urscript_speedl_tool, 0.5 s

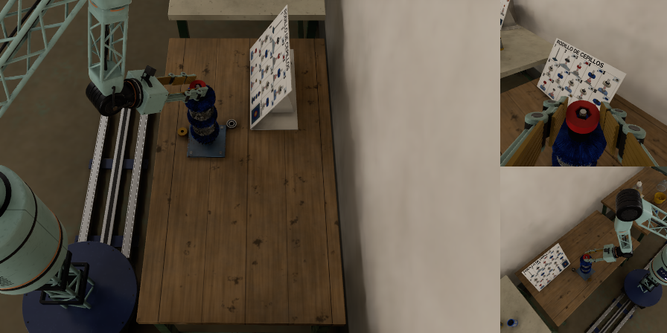R -200 1340 1024, 67 53 52, 62 0 -79, 54. Base. Camera 1712, -1 88 47, 100 1 0

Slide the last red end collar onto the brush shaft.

speedl(in_tool([-0.036, -0.002, 0.023, 0.00, 0.00, 0.00]), a=5)
rq_move(190)
set_base([0.000, 0.000, 0.000])
